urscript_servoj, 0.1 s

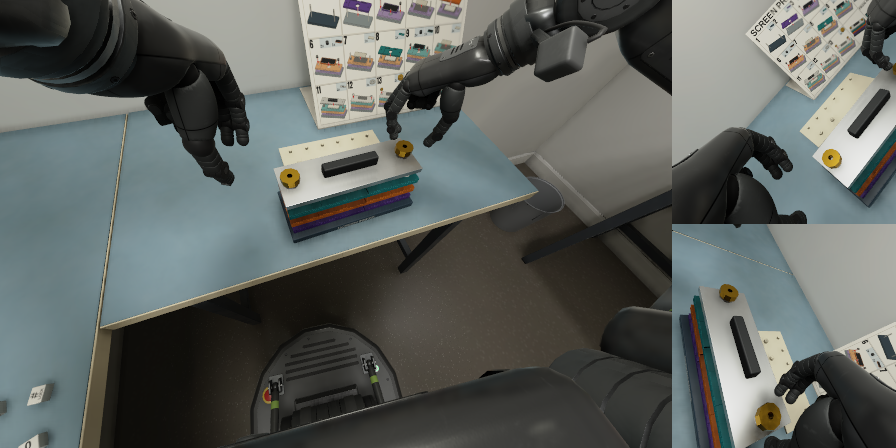R joints 124 68 -88 117 108 -68 -1, 458 -215 149, 0 0 -100, 61 79 0, 41, tips 12 18 124, 24 74 126, 6 74 125, -10 41 59, -22 41 53. L joints 148 33 -90 126 -82 85 -94, 380 52 220, 0 0 -100, -99 15 0, 42, tips 15 -18 124, 23 -75 125, 6 -75 126, -10 -40 66, -22 -39 59. Torso joints 143. Base. Camera 179 -17 399, 47 -13 -87, -20 -98 5
servoj([2.1703, 1.1852, -1.5437, 2.0346, 1.8808, -1.1904, -0.0229]) # right
rq_move(146) # right
set_thumb([0.012, 0.018, 0.124]) # right
set_index([0.024, 0.074, 0.126]) # right
set_middle([0.006, 0.074, 0.125]) # right
set_ring([-0.010, 0.041, 0.059]) # right
set_little([-0.022, 0.041, 0.053]) # right
servoj([2.5882, 0.5802, -1.5648, 2.2000, -1.4229, 1.4790, -1.6438]) # left
rq_move(144) # left
set_thumb([0.015, -0.018, 0.124]) # left
set_index([0.023, -0.075, 0.125]) # left
set_middle([0.006, -0.075, 0.126]) # left
set_ring([-0.010, -0.040, 0.066]) # left
set_little([-0.022, -0.039, 0.059]) # left
set_torso([0.143])
set_base([0.000, 0.000, 0.0000])

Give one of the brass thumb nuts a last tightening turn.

servoj([2.2342, 1.2323, -1.4936, 2.0002, 1.9662, -1.3021, -0.0701]) # right
rq_move(143) # right
set_thumb([0.014, 0.018, 0.124]) # right
set_index([0.024, 0.075, 0.125]) # right
set_middle([0.006, 0.075, 0.125]) # right
set_ring([-0.010, 0.040, 0.064]) # right
set_little([-0.021, 0.040, 0.057]) # right
set_index([0.024, -0.075, 0.125]) # left
set_ring([-0.010, -0.040, 0.065]) # left
set_little([-0.021, -0.039, 0.059]) # left
set_base([0.000, 0.000, -0.0002])
